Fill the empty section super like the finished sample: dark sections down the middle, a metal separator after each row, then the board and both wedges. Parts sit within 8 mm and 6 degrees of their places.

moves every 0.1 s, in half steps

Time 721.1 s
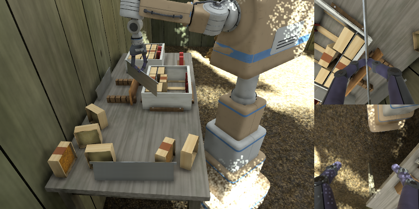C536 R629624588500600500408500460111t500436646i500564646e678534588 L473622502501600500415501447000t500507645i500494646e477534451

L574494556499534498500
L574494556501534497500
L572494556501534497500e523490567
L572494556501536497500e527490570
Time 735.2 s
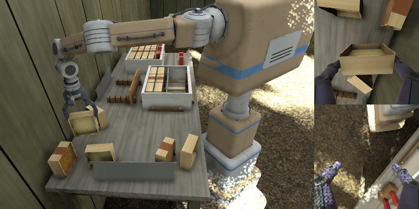C536 R610624558500600500408500460111t500436646i500564646e659534558 L410638423499600501402499480103t500561646i500442647e456545399

L532406521500490500500
L554430541497482499500
L575458557497474499500
L587484567497470499500e500486504
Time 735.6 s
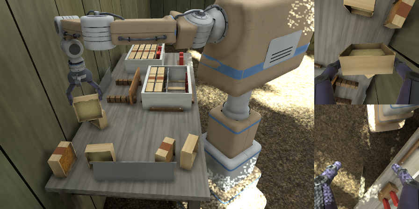C536 R610624558500600500408500460111t500436646i500564646e659534558 L420621430498600500405498469103t500561646i500442647e458541394

L591496571499468498500e498482517
L592498573499468498500e495482532
L594498572499468498500e494478544
L591498571500470500500e495478553
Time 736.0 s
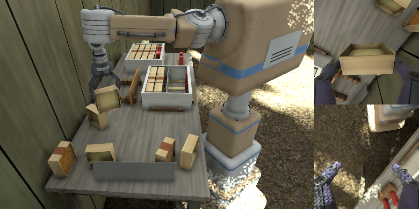C536 R610624558500600500408500460111t500436646i500564646e659533558 L436620444497600498413497450103t500561646i500442647e457537399

L591496571500468500500e496480564
L594498572501468497500e500474575
L594498572501468497500e505474584
L590498569499470498500
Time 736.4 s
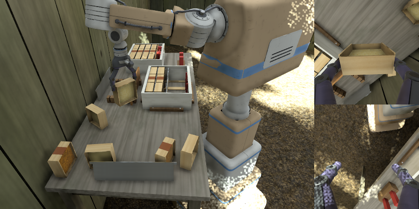C536 R610624558500600500408500460111t500436646i500564646e659533558 L457620461497600497429496430103t500561646i500442647e457531414

L590498569499470498500
L588498568502470499500e524480594
L588496568502468499500e531480595
L590496569500468500500e537490596
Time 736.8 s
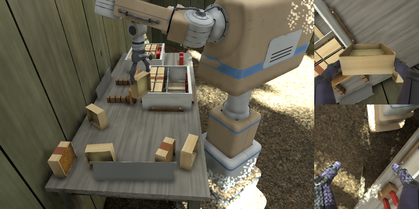C536 R610624558500600500408500460111t500436646i500564646e659533558 L473620475497600497444496417103t500561646i500442647e461528433

L590498569499468498500e543500595
L588498568500468500500e550502591
L585496568500470500500e556502586
L588496568500470500500e569494585
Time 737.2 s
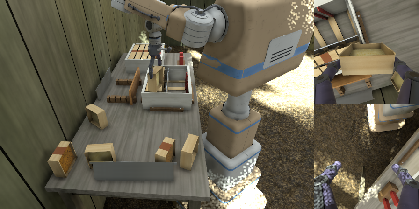C536 R610624558500600500408500460111t500436646i500564646e659533558 L495620492498600495468494406103t500561646i500442647e472527454

L587498567500470500500e574496578
L580498563501470502500e571506568
L566498550502476499500e561512553
L547496536502482499500
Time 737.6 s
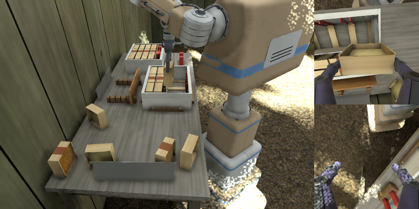C536 R610624559500600500408500460111t500436646i500564646e659533558 L512620506498600494488494401103t500561646i500442647e487528468

L523498517
hold
hold
hold
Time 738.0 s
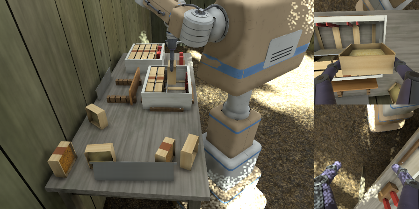C536 R610624558500600500408500460111t500436646i500564646e659533558 L515620509499600494492494400103t500561646i500442647e490528470

hold
hold
hold
hold
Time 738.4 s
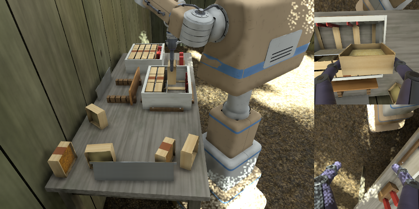C536 R610624558500600500408500460111t500436646i500564646e659533558 L515620509499600494492494400103t500561646i500442647e490528470

hold
hold
hold
hold
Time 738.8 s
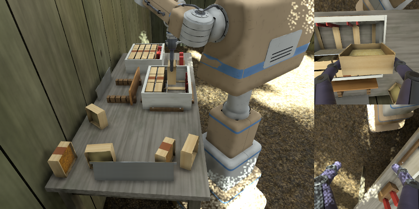C536 R610624558500600500408500460111t500436646i500564646e659533558 L515620509499600494492494400103t500561646i500442647e490528470

hold
hold
hold
hold
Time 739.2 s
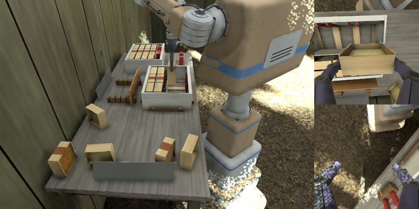C536 R610624558500600500408500460111t500436646i500564646e659533558 L515620509499600494492494400103t500561646i500442647e490528470

L500508496
L501520493498498501500
L499524494
L500522496
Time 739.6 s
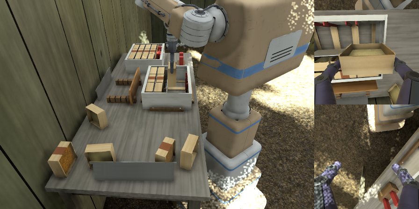C536 R610624558500600500408500460111t500436646i500564646e659533558 L515624508498600493493493400103t500561646i500442647e490531471

L500532496
L500546496
L500566496
L500578496
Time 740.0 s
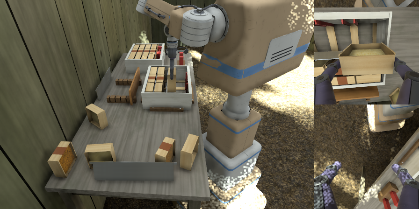C536 R610624558500600500408500460111t500436646i500564646e659533558 L515632508498600493493493400103t500561646i500442647e491538473

L501584497
L498582496e516554509
L487564498502500499500
L474546498
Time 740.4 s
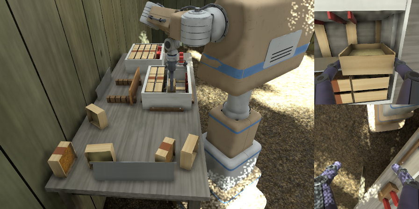C536 R610624558500600500408500460111t500436646i500564646e659533558 L514652508499600493493493401103t500561646i500442647e493550475

L468524499
L470510498t500489501i500517501
L480502497500500500500t500496501i500506501
Lt500501500i500499500
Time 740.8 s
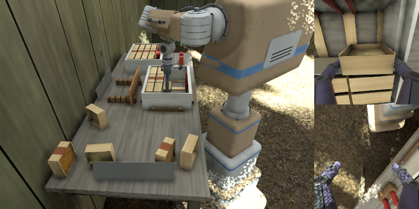C536 R610624558500600500408500460111t500436646i500564646e659533558 L508656509499600493493493400103t500562646i500442647e492552474

Lt500503500i500497500
L501498497t500503500i500497500
hold
hold
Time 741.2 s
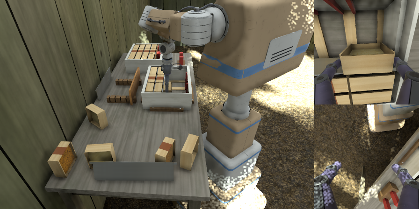C536 R610624558500600500408500460111t500436646i500564646e659533558 L508656509499600493493493401110t500565646i500438647e492552474

Li500499500
L500496496497500499500
L499488498483500502500i500499500
L498478501472500504500t500499500i500499500
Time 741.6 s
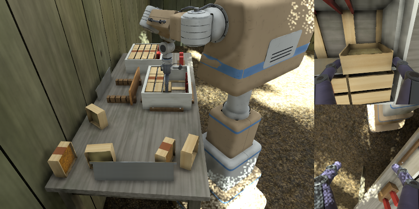C536 R610624558500600500408500460111t500436646i500564646e659533558 L508655509498599488493488401111t500565646i500438647e495553475

L501480490479500503500e549514519
L502492474e498510496
L497498470e482502492
hold
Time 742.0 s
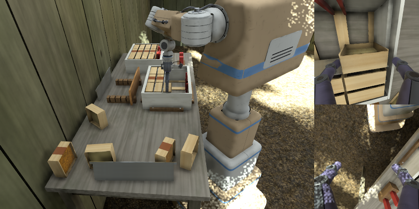C536 R610624558500600500408500460111t500436646i500564646e659533558 L508653506497598479493479403113t500565646i500435646e498554477

L499498498
L502494508502500499500
L501472506511500499500i500503501
L499450498521500497500
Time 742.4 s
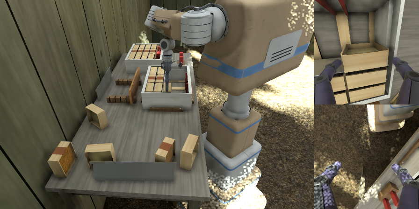C536 R610624559500600500408500460111t500436646i500564646e659533558 L508652507498598480493480402112t500564646i500436646e496552476

L499442494526500497500
L499446494524500498500
L500466496515498499500i500499500
hold
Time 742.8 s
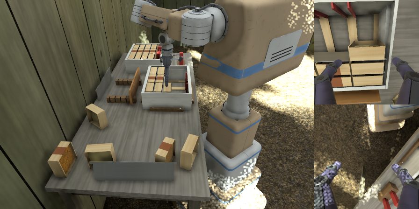C536 R610624558500600500408500460111t500436646i500564646e659533558 L508641507499600498493498400111t500565646i500437647e484544469

hold
hold
B500500499
B500500489
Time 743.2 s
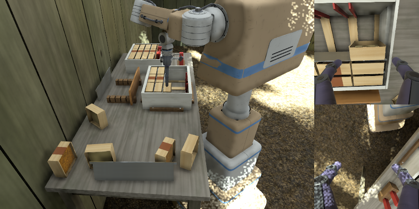C536 R610624558500600500408500460111t500436646i500564646e659533558 L508641507499600498493498400112t500564646i500436647e484545469

B500501472
B501502459
B501501458
B501501468
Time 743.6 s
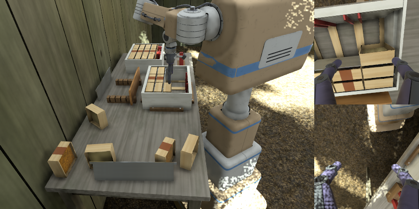C536 R620624556500600500405500468111t500436646i500564646e670533550 L513641514499600498485498401112t500564646i500436647e486545479

B500500484
hold
hold
hold
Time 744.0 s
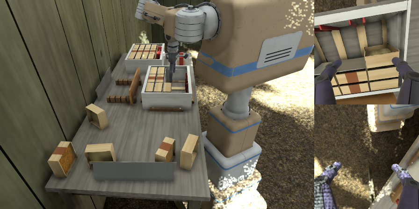C536 R624624555500600500404500472111t500436646i500564646e673533548 L516641517499600498480498402112t500564646i500436647e487545482

hold
L495498496t500501500i500498500
L474498482500492500500t500505500i500495500
L448498467500484500500
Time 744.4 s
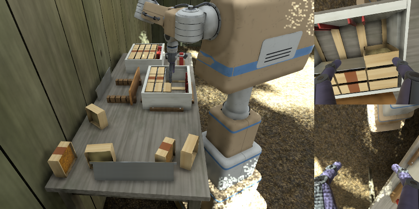C536 R624624555500600500404500472111t500436646i500564646e673533548 L514641516499600498483498402115t500566646i500434647e485545481

L422498454502478499500t500503500
L408498448502474499500
L401498445500470500500e433492436
L399496444500470500500
